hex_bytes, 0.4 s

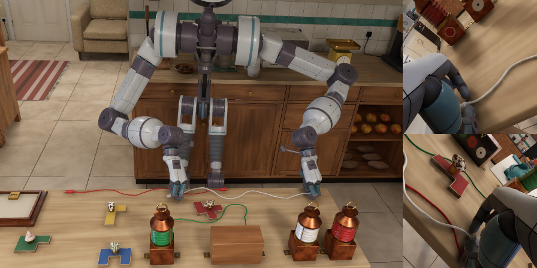R -60 1034 1228, -15 98 -10, 32 -5 -95, 6, tips 24 39 133, 27 77 135, 9 54 93. L 517 1035 1271, 17 98 -3, -16 6 99, 5, tips 24 -40 133, 26 -77 135, 9 -55 92. Base. Camera 1035, 3 51 86, 100 -5 0

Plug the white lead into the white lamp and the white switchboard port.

8027F9834800800800FBF7FF83A80B8087D780380080080080E80881A7F67F87F4F817FE7E2807805827806800800800800800800
